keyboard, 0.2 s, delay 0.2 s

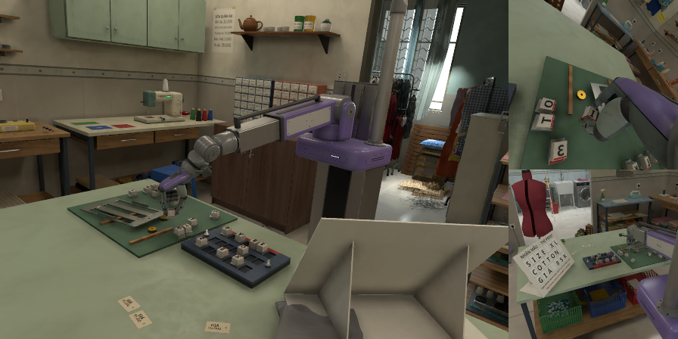R -232 454 1052, 0 100 0, -95 0 -32, 4, tips 15 30 122, 16 64 122, 7 33 80, -8 30 72, -17 31 63. Base. Camera 518, 2 27 96, 100 -8 0

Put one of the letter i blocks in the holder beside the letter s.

> x4 ring 0 0 -1
